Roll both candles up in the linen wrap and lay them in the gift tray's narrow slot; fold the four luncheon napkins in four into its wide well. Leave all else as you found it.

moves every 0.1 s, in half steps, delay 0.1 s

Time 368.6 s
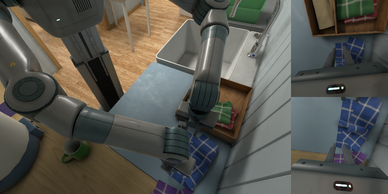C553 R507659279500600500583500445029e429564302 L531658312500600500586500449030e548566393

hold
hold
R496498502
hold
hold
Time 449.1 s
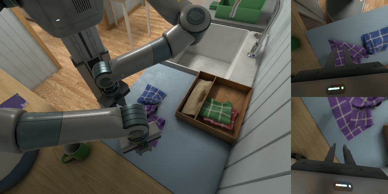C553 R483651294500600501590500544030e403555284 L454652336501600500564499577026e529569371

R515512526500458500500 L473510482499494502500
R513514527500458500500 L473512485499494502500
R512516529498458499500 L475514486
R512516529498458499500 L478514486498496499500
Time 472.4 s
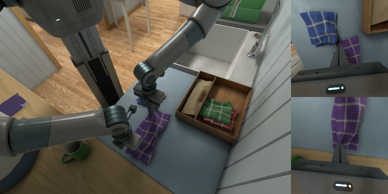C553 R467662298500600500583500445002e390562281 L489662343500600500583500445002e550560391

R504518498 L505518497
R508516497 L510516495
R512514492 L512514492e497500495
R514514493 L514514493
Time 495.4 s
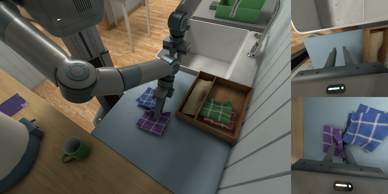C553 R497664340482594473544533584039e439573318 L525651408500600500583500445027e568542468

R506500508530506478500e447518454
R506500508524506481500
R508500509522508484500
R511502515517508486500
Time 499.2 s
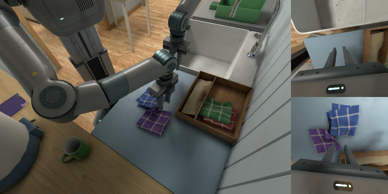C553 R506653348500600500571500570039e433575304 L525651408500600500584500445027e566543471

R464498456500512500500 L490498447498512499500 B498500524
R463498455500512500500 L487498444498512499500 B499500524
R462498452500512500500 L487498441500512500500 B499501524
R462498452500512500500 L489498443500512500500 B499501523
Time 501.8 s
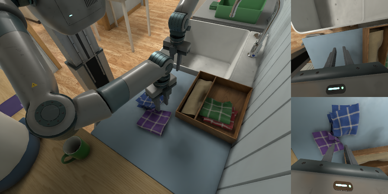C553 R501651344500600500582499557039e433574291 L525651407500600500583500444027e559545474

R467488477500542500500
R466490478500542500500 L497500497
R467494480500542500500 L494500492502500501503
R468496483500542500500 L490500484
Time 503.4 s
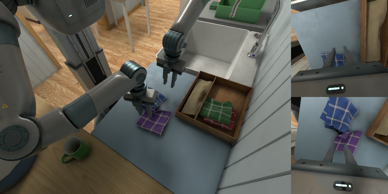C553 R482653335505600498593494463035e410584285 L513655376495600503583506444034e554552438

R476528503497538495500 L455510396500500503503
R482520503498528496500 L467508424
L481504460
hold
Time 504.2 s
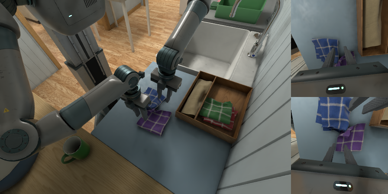C553 R478658335508600496582491444035e405588287 L506657359494600503583507445037e548555425

hold
hold
L500498503
R500498506 L502498504
hold
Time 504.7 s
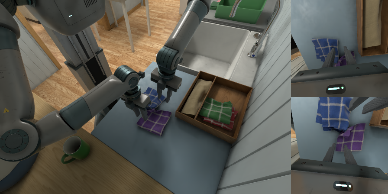C553 R478658335508600496582491444035e405588287 L506657359494600503583507444037e548555425

hold
L500498503
hold
hold
R500504500 L489506506
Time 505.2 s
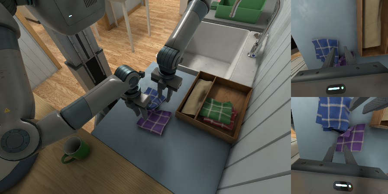C553 R478658335508600496582491444035e406588287 L506657359494600503583507444037e549555425

R500512500 L480512511
R500516500 L474518515
R499518502 L475520513
R499518502 L480522511
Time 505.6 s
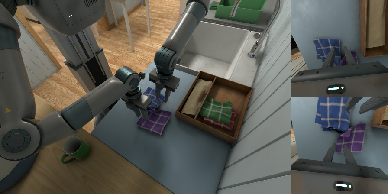C553 R478661335508600496582491444035e405589287 L503659361494600503583507445037e548558425

R500518503 L485522508
R500518503 L492522506
R500518503 L496522505
R499520502 L497522503
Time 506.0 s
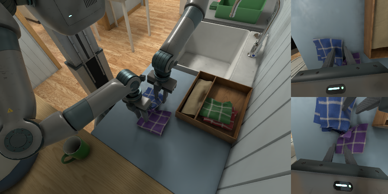C553 R478664335508600496582491444035e405590288 L501663362494600503583507444037e547561425

R499520502 L499522502
R499520502 L499522502e492510491
R499520502 L499520502
L499514502
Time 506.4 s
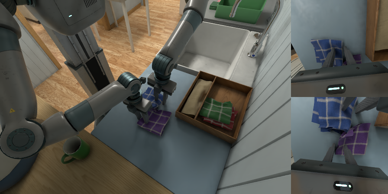C553 R478667335508600496583491444035e405592289 L501667362494600503583507444036e546562424

R499508502
hold
hold
hold
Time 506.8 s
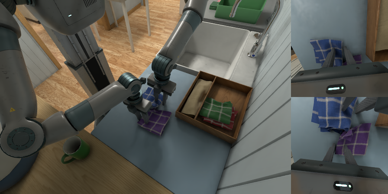C553 R478667335507600496583492444035e405592289 L501668362494600503583506444036e546562424

R502508501498500499497 L497506503502500501496
R503508500500500497493 L496506505503500503492
R505508497498500496500 L493504505
R510506495498500493493 L492504506502500504494
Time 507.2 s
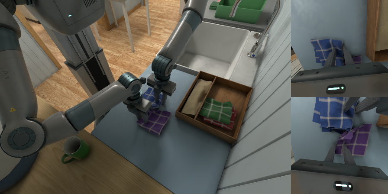C553 R478667336507600496583492444030e405592289 L501668362494600504583507445029e545562424

R511506494
R512506492495500493494 L492504506502500504496
R515506492495500490500 L492504506503500505500
R511506494495500490495 L492504506503500505496
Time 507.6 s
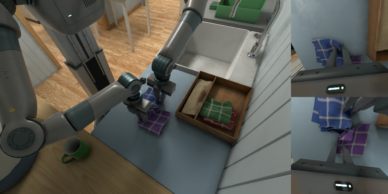C553 R478667335508600495583491444021e405592289 L500668362493600504583508445021e546563424

R512506492495500490500 L491506508503500505500
R511508494495500490494 L491506508503500505495
R512508492495500490500 L489506509503500505500
R511508494497500492496 L491506508503500505496
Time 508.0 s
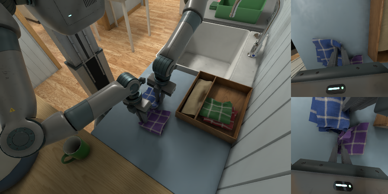C553 R479667335511599493582487445014e404592289 L500667363491599506583511445014e545563424

R511508494497500492500
R511508494497500495497 L493506508502500504497
R512508492497500495500
R511508494497500495497 L495506506500500503497
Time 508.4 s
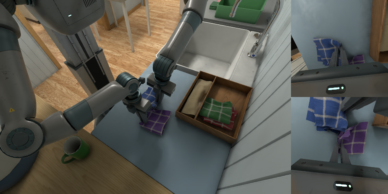C553 R480667334513599492582485445009e404592289 L499667363489599507583513445007e545563424

R511506494 L495504506
R504506498
R503504500 L496502505
L496500505
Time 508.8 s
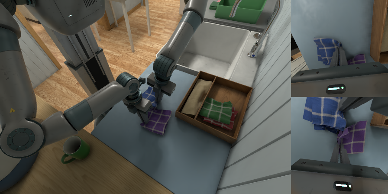C553 R481667333515598491582483445007e404592289 L498667364488599506582514445003e546563425

R500502500
hold
R500504500
hold
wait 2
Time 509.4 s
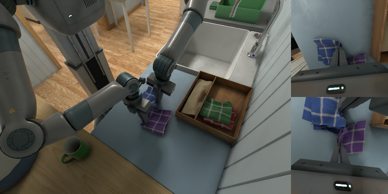C553 R481667333515598491582482445006e404592289 L498667364488599507582514445002e546563425

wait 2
R500494500502500501500 L497492503
R501486498 L496484505500502497500
R504476498503500503500 L496474505498502496500
R504472498502500504500 L496470505497500495500
R504468498502500504495 L495468506497500495500
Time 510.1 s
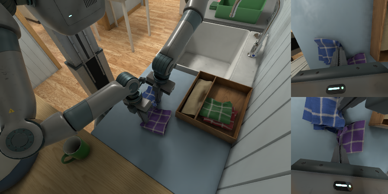C553 R482665333514599492582484445003e405591288 L498665364490599506582512444002e547561425

R502470501502500504500 L495472506497500495500
R502478501 L496480505
hold
hold
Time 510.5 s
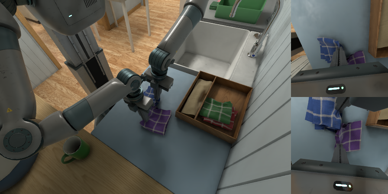C553 R482661333512599493582486444002e406589287 L497660365492600504583509444002e547559425

hold
hold
hold
R497508503498500496500 L499510502502500501500
R493518505495500493500 L500520500
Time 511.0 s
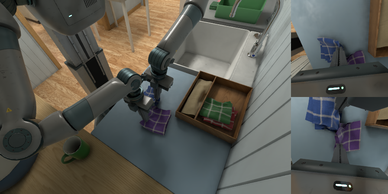C553 R482661333512599493582486444002e406589287 L497661365492600505583509444002e547559425

R492524506495500490500 L503528500502500504500
R492522506494500489500 L503526500502500504500
R492516506494500489500 L503522500503500505500
R492512506495500490510 L501514498503500505506
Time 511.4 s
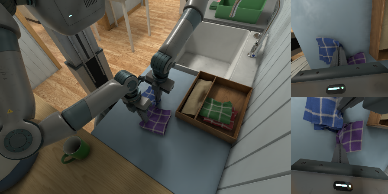C553 R481665333518598489581479445002e403592288 L498665364490599506582512445002e546562425

R492506506498500496507 L505508497500500503500
R492502506502500501503 L505504497498500499506
R493500508503500505500 L508502497
R493500508502500507510 L508500497498500496506
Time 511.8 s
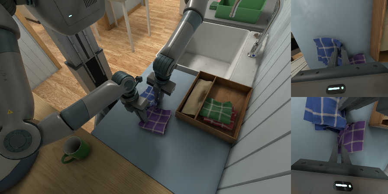C553 R480666334519598489581478445015e401593289 L499667364489599507582513444013e546563425

R493500508503500508500 L508498497497500495500
R492498506503500508508 L507498495497500495507
R489498506505500507500 L507498495
R488498508505500507500 L507498495498500496506
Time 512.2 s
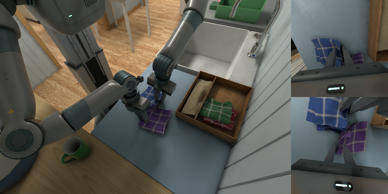C553 R479666335514599491582483445030e403592289 L500667363492600505582510444026e546563424

R487500510506500508500 L505498497497500495500e500494494
R484498513505500510500 Le500496497
R480498514506500511500 L502500501
R477498517506500511500 L500498503
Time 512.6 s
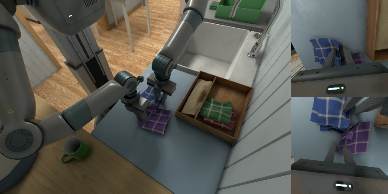C553 R476666337509599495582489444030e403592289 L501666362494600504583507444032e546562424

R478498516506500511500 L500494503
R481496513505500510500 L502488501
R485488511505500510500 L503478503
R491478508505500510500 L503470503
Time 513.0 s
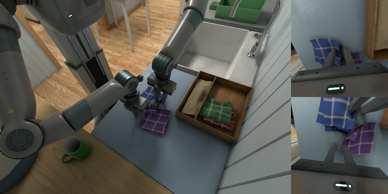C553 R473665339503600498583496444030e404592289 L501665362494600504583507444032e546561424

R496470505 L503464503
R501466498 L503462503
R505462491 L503462505497500497500
R507460485 L502462510495500493500e510470504
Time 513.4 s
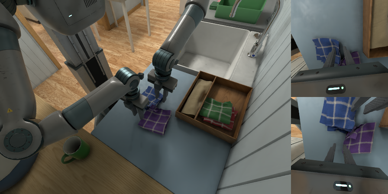C553 R473660338501600500583500444030e405589288 L502659362494600503583507444032e548557425

R511458478 L502464513495500490500
R511460478 L501464514495500490500
R510470482 L499472510495500493500
hold
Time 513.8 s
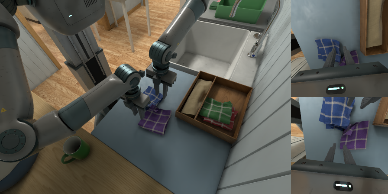C553 R475654335501600500583499444030e406585285 L502653364499600500583501444032e550553426

hold
R499498502
hold
hold
R499498492500484500500 L496500507500488500500
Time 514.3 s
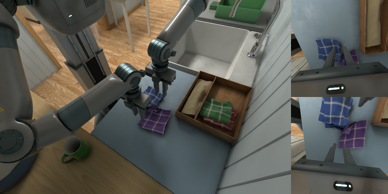C553 R475653334500600500583500444030e406585285 L502653364500600500583500444032e550552427

R503498481500468500500 L497502513500474500500
R505498473500456500500 L494504519500464500500
R506498471500454500500 L494506519500462500500
R505498473500454500500 L494506519500462500500
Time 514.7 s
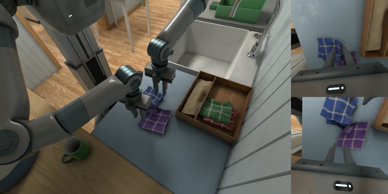C553 R476653330500600500593500463030e406582283 L502653366500600500591500459032e550555429

R504498474500454500500 L493506518500462500500
R505498476500452500500 L493504518500462500500
R507498480500452500500 L493504518500462500500
R510498482500452500500 L494504519500462500500e499512510
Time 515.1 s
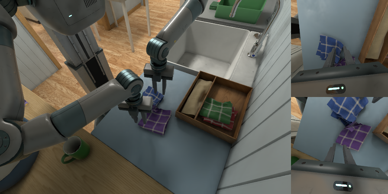C553 R477653326500600500599500490030e406578281 L501655369500600500598500480032e550558432

R513498485500454500500 L494504519500462500503
R512498489500454500500 L496504517500462500500
R512498492500456500500 L494504519500462500500
R514500493498456499500 L494506519500462500500
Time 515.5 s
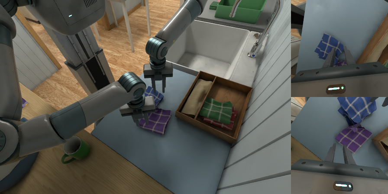C553 R479653323500600501599500517030e407575280 L500656371500600500600500503035e550560434

R515502495498456499503 L494506519500462500500
R515502495500456500500 L494504516500462500500
R514504493500456500500 L493504518500464500500
R514504493500456500500 L493504518500464500500
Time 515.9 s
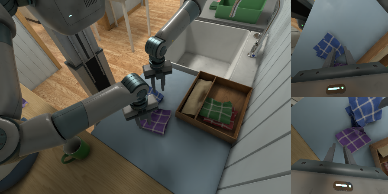C553 R482654322500600500591500541033e410573279 L499657374500600500597500525035e550564437

R512506495500456500500 L493504518500462500500
R514506496500456500500 L493504518500462500500
R515508495500456500503 L494506519500462500500
R515508497498456499500 L494504519500462500500e498516517
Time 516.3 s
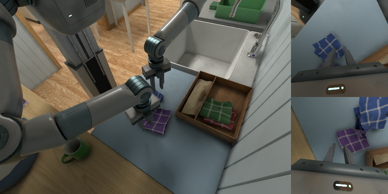C553 R485655321500600501577500564034e412571279 L498658377500600500589500546035e550567440

R515510497498456499500 L494504519500462500503e500512516
R514510499500456500500 L494504516500462500500
R516510500500456500500 L494504516500464500500
R516512500500458500500 L495502512500476500500
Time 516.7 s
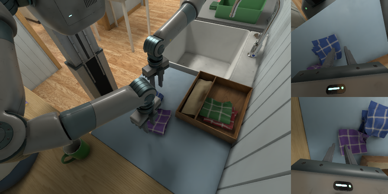C553 R487657320500600500558500581036e415570280 L498659379500600500577500564038e550570443

R514512502498460499500
R509508502498472499500 L499500504500496500500
R504502501500484500500
hold
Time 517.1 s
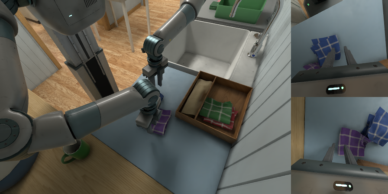C553 R490659320500600500542500591036e417570281 L498659380500600500573500568038e549571444

R499498502
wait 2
R498506506501498498500 L492506501497498500497
R495514509504498495497 L487514500495496503494
R495520509507496495500 L484520500493494505500
